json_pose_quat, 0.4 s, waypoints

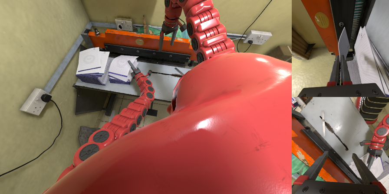R 540 -466 259, 0 0 -100, 0 100 0, 80. L 679 -264 118, 100 -6 2, 2 0 -100, 2. Camera 135 -38 733, 36 -24 -90, -56 -83 0
{"right": {"position": [0.540, -0.466, 0.259], "rotation": [0.001, 0.000, -1.000, -0.001], "gripper": 0.080}, "left": {"position": [0.679, -0.264, 0.118], "rotation": [0.488, -0.479, 0.512, -0.519], "gripper": 0.002}}

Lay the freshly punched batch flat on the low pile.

{"right": {"position": [0.540, -0.466, 0.260], "rotation": [0.000, 0.000, -1.000, -0.001]}, "left": {"position": [0.688, -0.257, 0.096], "rotation": [0.456, -0.510, 0.544, -0.486], "gripper": 0.000}}
